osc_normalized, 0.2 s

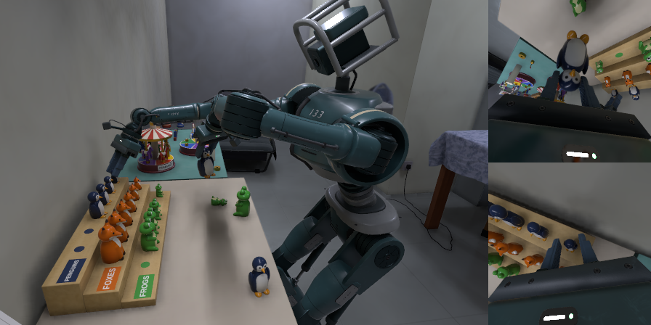R 732 -168 125, 46 34 -82, 58 -82 -1, 34. L 422 -148 192, 28 -44 -85, 82 57 -2, 38. Base. Camera 442 837 558, -15 -91 -38, -99 15 3

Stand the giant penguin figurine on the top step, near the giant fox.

[0.000, 0.000, 0.031, 0.000, 0.000, 0.000, 0.38, 0.207, 0.233, 0.119, 0.022, 0.010, 0.173, 0.48, 0.000, 0.000, 0.000]
